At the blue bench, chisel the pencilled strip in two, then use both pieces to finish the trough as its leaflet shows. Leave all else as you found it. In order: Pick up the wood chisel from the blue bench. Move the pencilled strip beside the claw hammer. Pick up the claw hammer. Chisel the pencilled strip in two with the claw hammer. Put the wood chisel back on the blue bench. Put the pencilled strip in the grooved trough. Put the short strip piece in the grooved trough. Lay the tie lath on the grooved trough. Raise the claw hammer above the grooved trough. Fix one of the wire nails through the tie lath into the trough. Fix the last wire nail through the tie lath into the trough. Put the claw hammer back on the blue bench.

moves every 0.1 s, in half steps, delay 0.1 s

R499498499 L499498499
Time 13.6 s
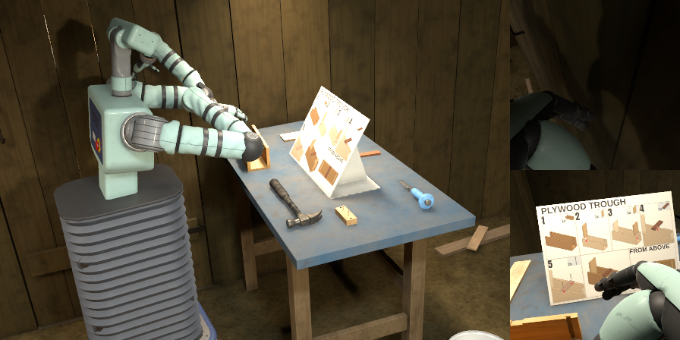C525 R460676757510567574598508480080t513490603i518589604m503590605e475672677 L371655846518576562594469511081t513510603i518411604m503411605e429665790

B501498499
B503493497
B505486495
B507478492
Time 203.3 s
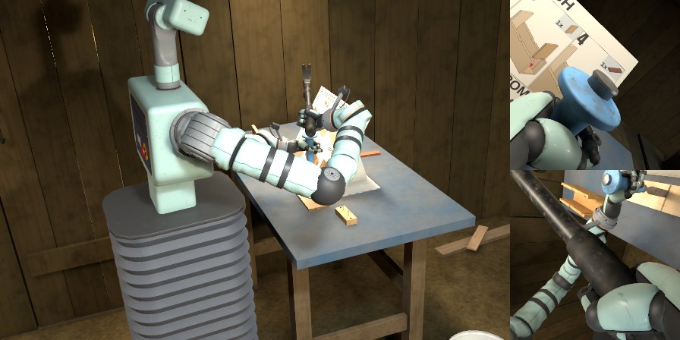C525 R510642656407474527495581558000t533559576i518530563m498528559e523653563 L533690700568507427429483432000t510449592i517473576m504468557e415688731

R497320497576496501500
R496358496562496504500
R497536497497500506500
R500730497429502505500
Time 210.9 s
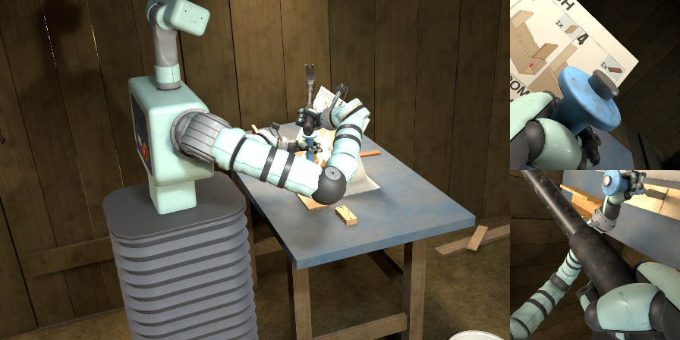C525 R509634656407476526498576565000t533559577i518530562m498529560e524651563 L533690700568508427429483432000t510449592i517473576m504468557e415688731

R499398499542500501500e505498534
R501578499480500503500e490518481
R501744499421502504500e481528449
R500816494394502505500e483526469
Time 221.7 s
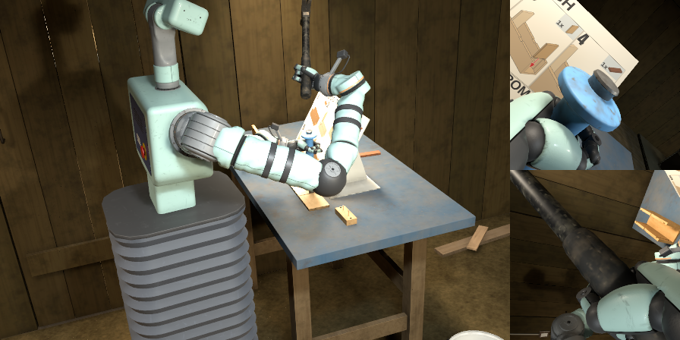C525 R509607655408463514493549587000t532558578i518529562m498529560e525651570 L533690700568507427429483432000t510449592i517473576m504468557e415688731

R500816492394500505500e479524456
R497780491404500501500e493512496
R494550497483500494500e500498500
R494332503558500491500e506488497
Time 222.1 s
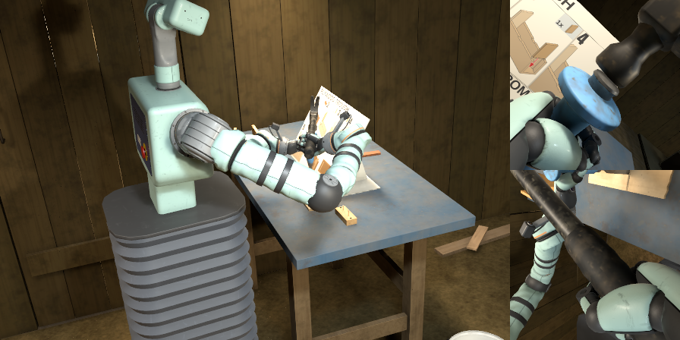C525 R510666655410474536488592537000t532558578i518529562m498529559e521657562 L533690700568507427429483432000t510449592i517473576m504468557e415688731

R494334500555498491500e508486503
R494430497530498493500e503498506
Re499506504
hold
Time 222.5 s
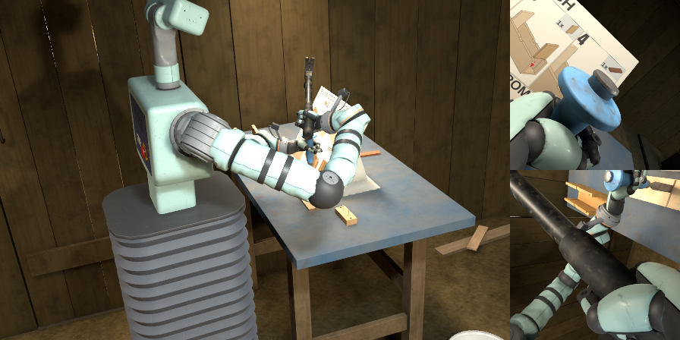C525 R509641655409470528492579561000t532558578i518529562m498529559e522655561 L533690700568507427429483432000t510449592i517473576m504468557e415688731

R500494500t497506496 L500500500
L497492500
L493484498
L485484496
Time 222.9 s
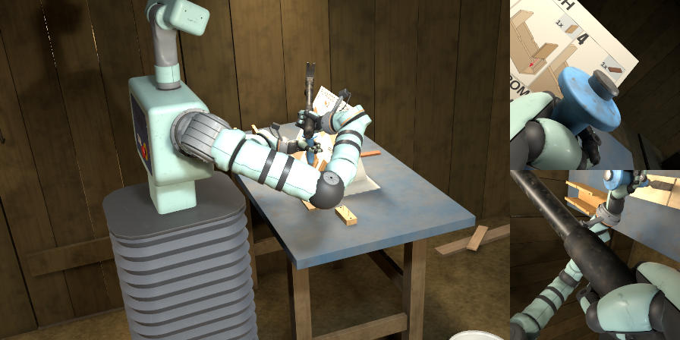C525 R509642655409469528491579560000t533558578i518530562m498529560e522655562 L533690700568507427429483432000t510449592i517473576m504468557e415688731

L475490494500498500500
L469494491500498503500
L468496490e476498501
L472500491
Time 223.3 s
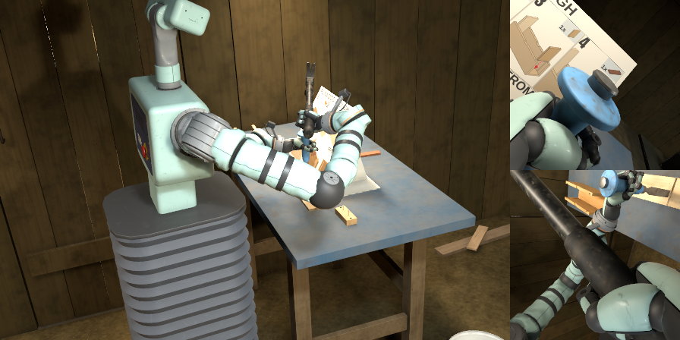C525 R509642655409469528491580560000t533558578i518530562m498529560e522655561 L529688699569507428430482431000t510449592i517473576m504468557e410688730

L477502494499500501500
L487500496
L494498497
hold
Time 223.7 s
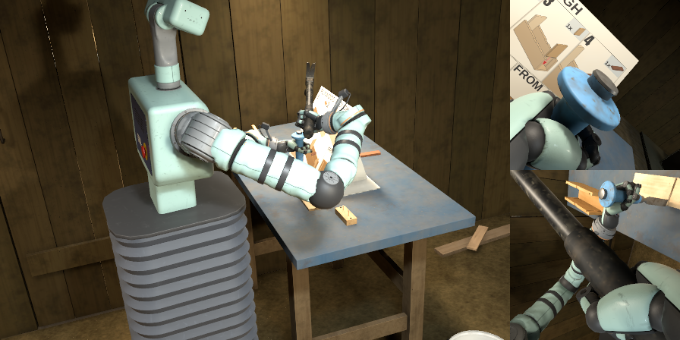C525 R509642655409469528491580560000t533558578i518530562m498529560e522654562 L525689698569507428430481431000t510449592i517473576m504468557e406688729

hold
R463496491499498493500 L497500497503502497500
R434498486492494489500 L496502496
R449498488494494491500 L494504497
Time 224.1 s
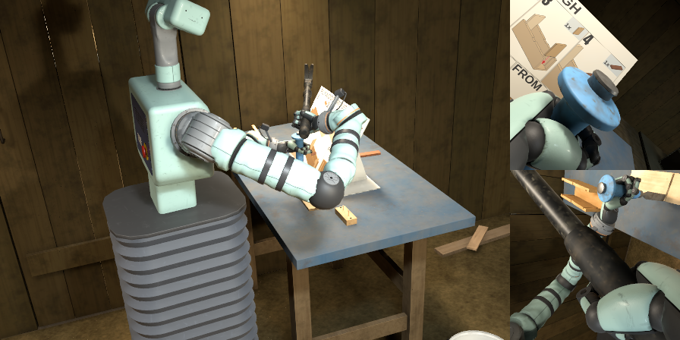C525 R505642654408472528492582556000t533558578i518530562m498529560e522654560 L525690698568507427429482432000t510449592i517473576m504468557e406688729

L496504499501500499500
L499504499
hold
hold
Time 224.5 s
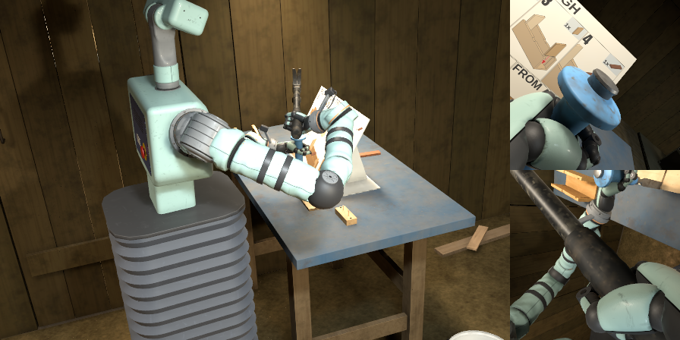C525 R500642653407474527492584553000t533558578i518530562m498528560e522653559 L524690698568507427429483432000t510449592i517473576m504468557e406688729

hold
R497420500538500496500
R497346500569500494500
R499320499581500491500
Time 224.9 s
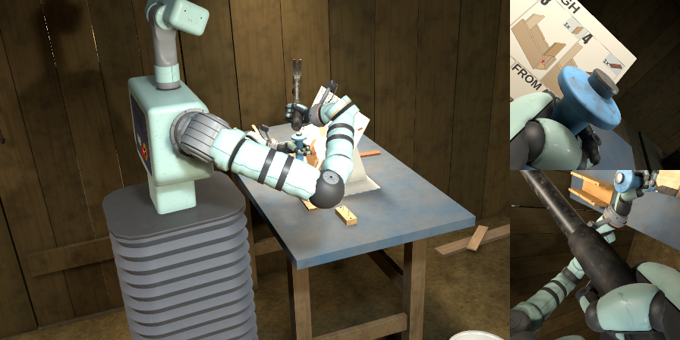C525 R501631653407471523493576565000t533558578i518530562m498528560e522653560 L524690698568508427429483432000t510449592i517473576m504468557e406688729

R499358496567498494500
R501538496500500500500
R500730497429502505500
R499818493394502505500
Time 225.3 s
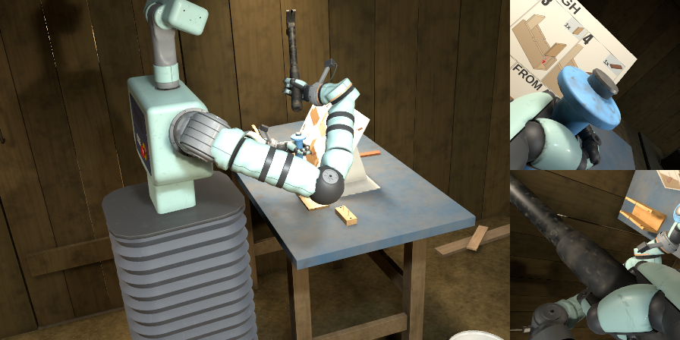C525 R501625653406470518495564577000t532558579i517529562m498529559e523653564 L524690698568508427429483432000t510449592i517473576m504468557e406688729

R499784490401500501500
R499552496483498494500
R496314504564500491500e507488502
R493228504592500491500e514484523
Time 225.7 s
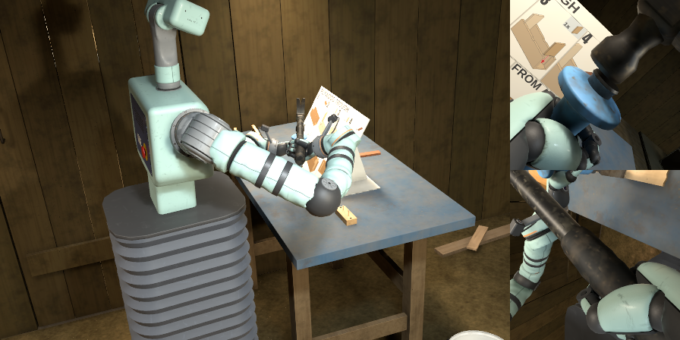C525 R502657652407476529492588547000t533558578i518530562m498528560e520657558 L525690698568508427429483432000t510449592i517473576m504468557e406688729

R493242501595498492500e518486550
R496308499575498497500e515492558
R500398500542500501500e507500538
R503578500480502503500e488520476
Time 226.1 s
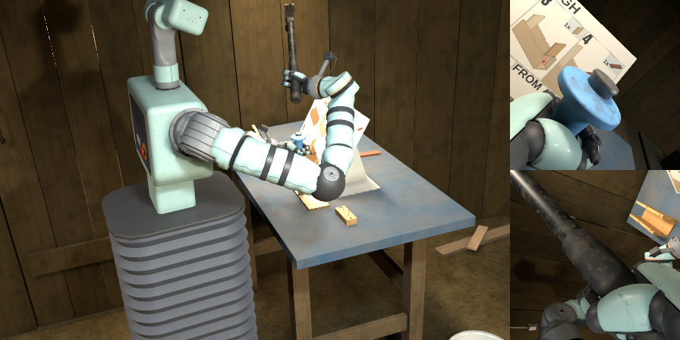C525 R500609652405470512495550586000t533558578i518529562m498529559e524652566 L524690698568508427429483432000t510449592i517473576m504468557e406688729

R501744499421502504500e474528436
R499818493391502505500e477524453
R499782490401500501500e490514493
R496550496485500496500e501498499
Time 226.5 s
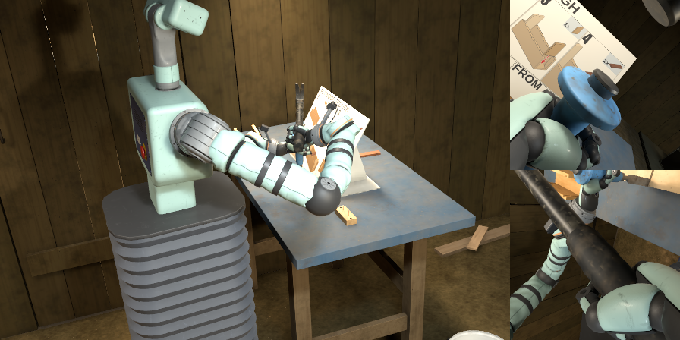C525 R501660652408476530491590543000t533558578i518530562m498529560e520657559 L524690698568508427429483431000t510449592i517473576m504468557e406688729

R494314503567500491500e507486499
R494228506593500490500e517480523
R496240501593500493500e519484551
R496308499572498497500e515494558
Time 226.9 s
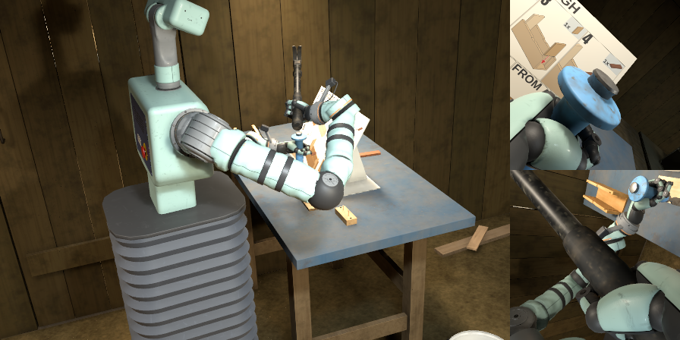C525 R501626653406472520495568573000t533558578i518530562m498529559e522654560 L524690698568508427429483432000t510449592i517473576m504468557e406688729

R499398499542498501500e507500538
R501578499480502503500e488520476
R501744499422502503500e474528436
R500818494394502505500e477524453
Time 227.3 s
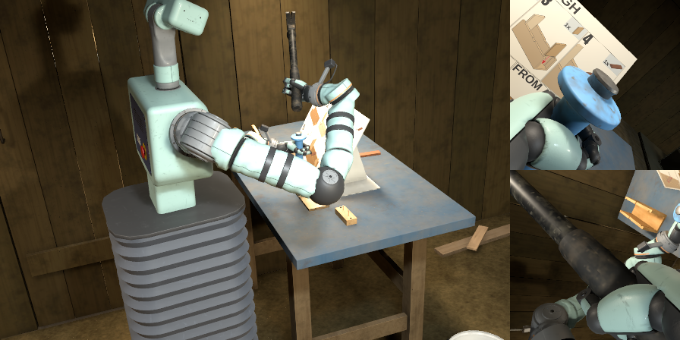C525 R501625653406471518495564576000t532558578i517530562m498529559e523654564 L524690698568508427429483432000t510449592i517473576m504468557e406688729

R499782490402500503500e490512493
R496550496483500494500e501498499
R494312503565500490500e507486499
R494228506592500491500e515482524
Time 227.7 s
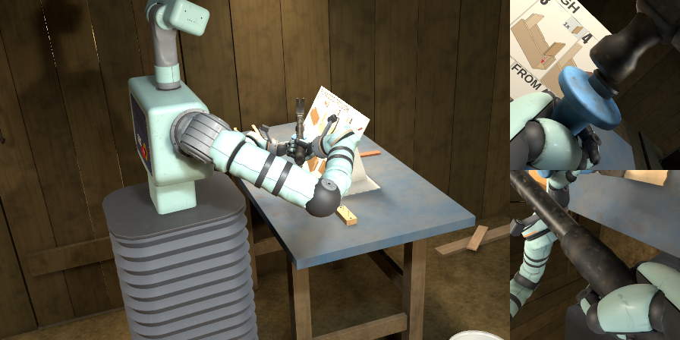C525 R501657652407476529492588547000t533558578i518530562m498529560e520658558 L524690698568508427429483432000t510449592i517473576m504468557e406689729

R496240501593500493500e519484551
R496308499574498495500e516492557
R499398499542498501500e507500538
R501576499482502504500e486520477
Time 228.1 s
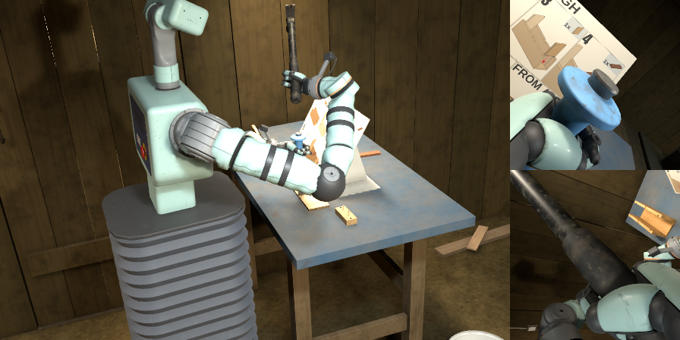C525 R500609652405470512495551586000t533557578i518530562m498529559e524652566 L524690698568508427429483432000t510449592i517473576m504468557e406689729

R501744499421502504500e473528435
R500818494392502504500e478524454
R499780490402500500500e492512494
R496550496483500494500e501498499
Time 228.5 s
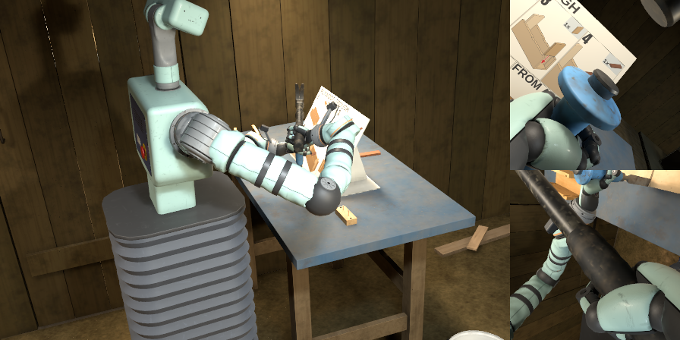C525 R501661652407476530491590543000t533558578i518530562m498529560e520657559 L524690698568508427429483431000t510449592i517473576m504468557e406688729

R496314504564500491500e507486499
R494228506592500491500e515482521
R494240500596500493500e518484550
R496308499575498497500e515492555
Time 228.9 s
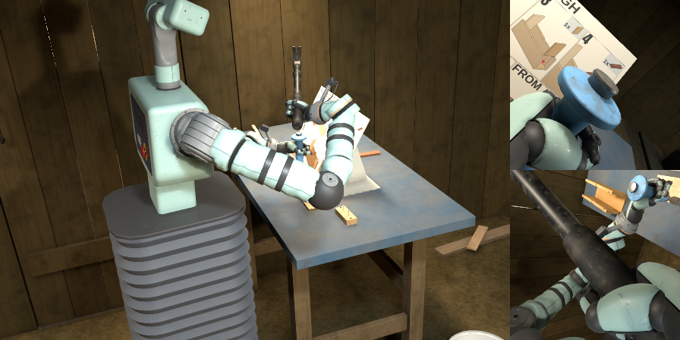C525 R501626653406472520495568573000t533558578i518530562m498529559e522654560 L524690698568508427429483432000t510449592i517473576m504468557e406688729

R499398499542500501500e507500538
R501578499480502503500e486520477
R501744499421502504500e474528436
R500816494394500505500e478522454
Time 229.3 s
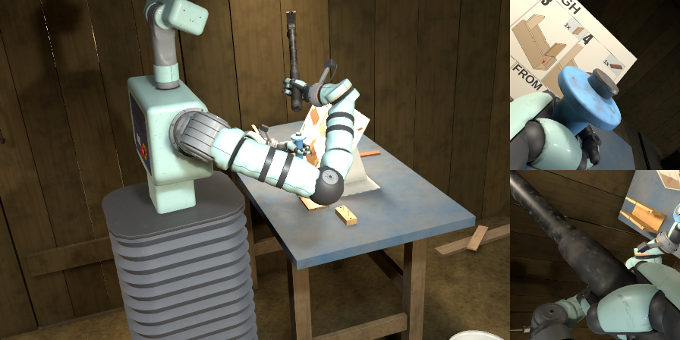C525 R501625653406471518495564577000t532558579i517529562m498529559e523654564 L524690698568508427429483432000t510449592i517473576m504468557e406688729

R499782490404500501500e492514494
R496550496483500494500e500498497
R494314503564500491500e507486499
R494226506592500491500e517480523
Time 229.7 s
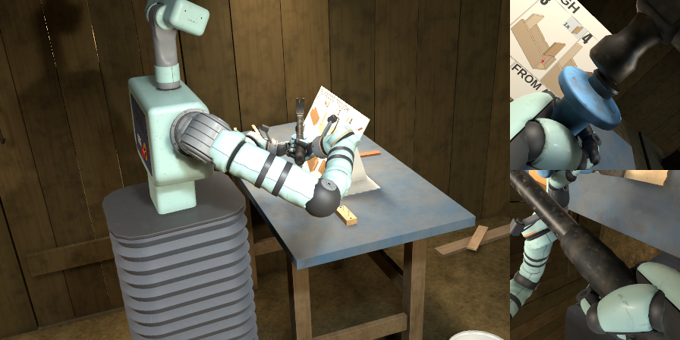C525 R501657652407476529491588547000t533558578i518530562m498529560e520658558 L524690698568508427429483432000t510449592i517473576m504468557e406688729

R494240503595500492500e519486551
R496308499574498495500e516494557
R500396497542498501500e507500538
R503578500480502503500e485520476
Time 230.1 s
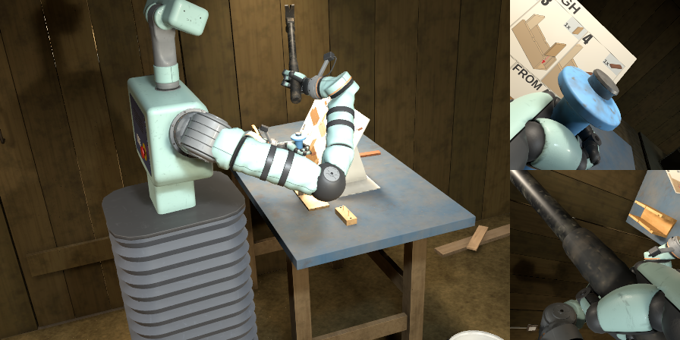C525 R500609652405470512495551586000t533557578i518530562m498529559e524652566 L524690698568508427429483432000t510449592i517473576m504468557e406689729

R501744499421502504500e473528435
R499816493394502505500e478524452
R497782491404500501500e492514494
R496550496483500494500e500498500
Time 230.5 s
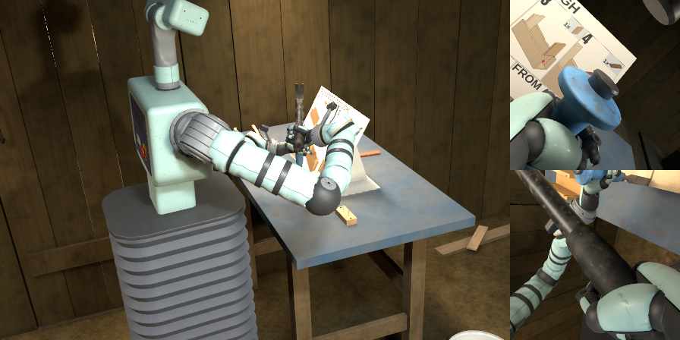C525 R501661652408476530490590543000t533558578i518530562m498529559e520657559 L524690698568508427429483431000t510449592i517473576m504468557e406689729

R496330501558500491500e506486494
R494334500557500492500e508486503
R494430497e501498504
Re499506504
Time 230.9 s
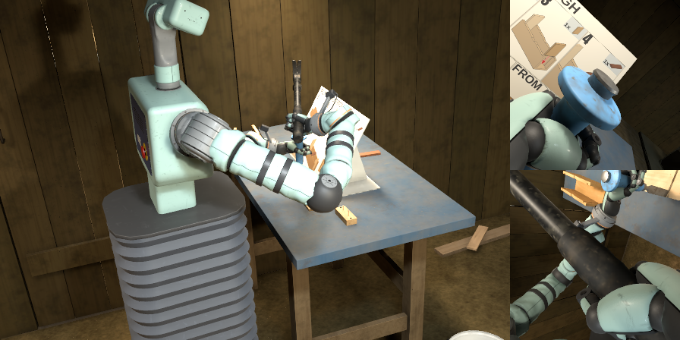C525 R501642652407474524494579561000t532558578i517529562m498529559e521655558 L524690698568508427429483432000t510449592i517473576m504468557e406688729

hold
R500482500511500497500
R497422503531502495500
R497356503552504491500
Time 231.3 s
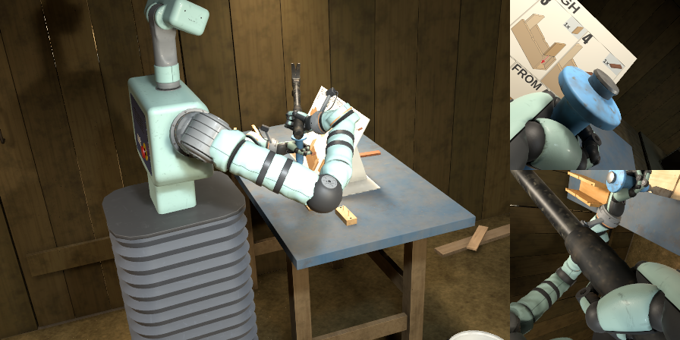C525 R501639652407473524494578563000t533558578i518530562m498529559e521655558 L524690698568508427429483432000t510449592i517473576m504468557e406688729

R496326501562506487500
R494360500553506488500
R496540499492504497500
R500732497425502503500
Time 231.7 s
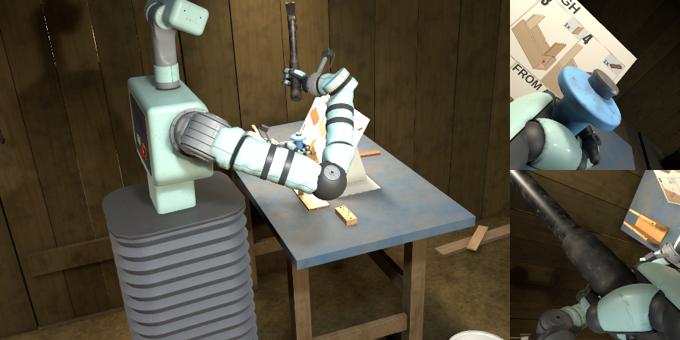C525 R500611652405475519502555583000t532558578i518529562m498529559e525650564 L524690698568508427429483432000t510449592i517473576m504468557e406688729

R503818494394500505500
R500782492404500501500
R496552496483500494500
R494314503564500491500
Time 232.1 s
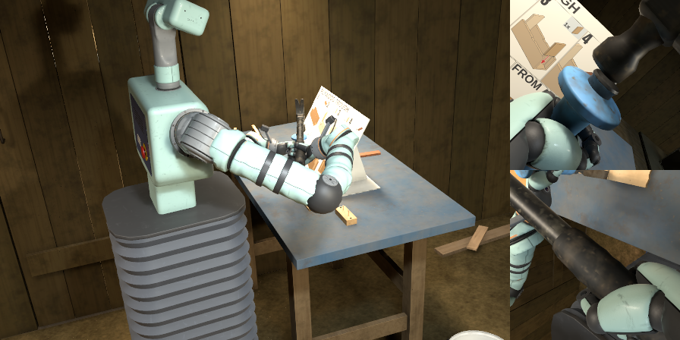C525 R501668652407485533497594534000t532557579i517529562m498530559e521655558 L524690698568508427429483431000t510449592i517473576m504468557e406688729

R494228503591500490500e512482516
R494240500595500492500e516490543
R496310499575498497500e515496550
R500400500542498501500e507502535
